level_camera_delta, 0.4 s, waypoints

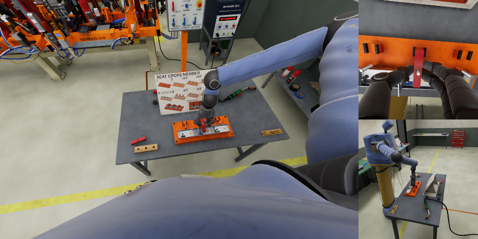R 160 766 436, 2 100 -1, 99 -2 16, 16, tips 0 -21 177, 15 18 178, -15 17 178. Base. Head -8 58. Camera 842, 0 85 53, 100 0 0

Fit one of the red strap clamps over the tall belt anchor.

R500503500500500501513t500494500i500507500m500509501 B500500500
